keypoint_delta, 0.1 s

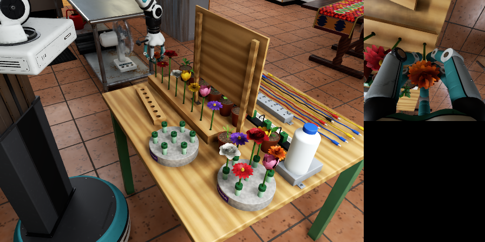R -132 631 1341, 0 100 0, 20 0 98, 22, tips 0 -20 145, 18 -6 145, 11 15 145, -11 15 145, -18 -6 145. Base. Camera 1578, 1 61 79, 100 -1 0

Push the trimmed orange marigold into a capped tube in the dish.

R500500500499500496501500504t500500501i502500501m500501501r500501501l498500501 B500500500
